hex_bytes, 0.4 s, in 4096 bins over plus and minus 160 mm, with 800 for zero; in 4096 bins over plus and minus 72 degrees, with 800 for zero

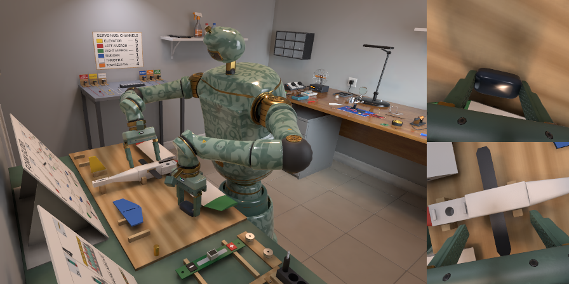R -234 503 967, 24 92 -31, -81 1 -59, 95. L -54 545 751, 1 100 0, -71 1 71, 65. Base. Camera 569, 2 39 92, 100 -4 0

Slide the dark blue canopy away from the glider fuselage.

8048067FA8008008000007F57FD8058008008007FB800800800
